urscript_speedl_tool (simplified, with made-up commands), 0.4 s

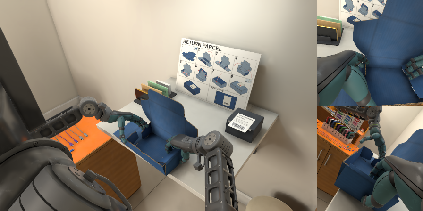R 16 668 588, -23 95 22, -69 -32 65, 46, tips 15 20 125, 21 81 125, 4 81 125, -13 82 121. L -145 639 696, 51 70 -50, -59 -14 -79, 96, tips 15 19 119, 25 -113 120, 3 -114 120, -13 -115 118. Base. Camera 1525, -4 58 81, 100 8 0

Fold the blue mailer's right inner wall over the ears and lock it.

right: speedl(in_tool([0.000, 0.000, 0.000, 0.00, 0.00, 0.00]), a=5)
right: rq_move(136)
right: set_thumb([0.000, 0.000, 0.000])
right: set_index([0.000, 0.000, 0.000])
right: set_middle([0.000, 0.000, 0.000])
right: set_ring([0.000, 0.000, 0.000])
left: speedl(in_tool([-0.006, -0.002, 0.007, 0.08, 0.00, 0.08]), a=5)
left: rq_move(0)
left: set_thumb([0.000, 0.000, 0.000])
left: set_index([-0.007, -0.002, -0.001])
left: set_middle([0.003, 0.003, 0.002])
left: set_ring([0.000, 0.000, 0.000])
set_base([0.000, 0.000, 0.000])
